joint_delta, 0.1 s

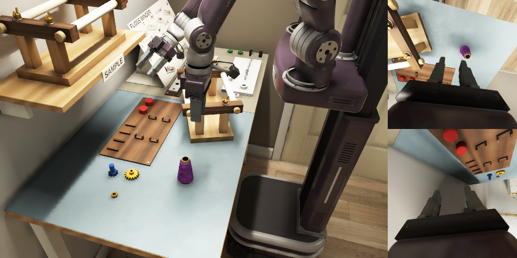R joints -17 40 36 67 -71 -29 34, 605 81 160, 49 63 -61, -84 52 -14, 57. L joints 30 16 15 119 0 30 -30, 338 349 199, 0 0 -100, 0 100 0, 36. Torso joints 734. Base. Camera 177 1026 700, 19 -76 -63, -97 -26 1

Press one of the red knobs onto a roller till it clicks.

R499680358417312451655500 L500500500500500501499500 B500500500
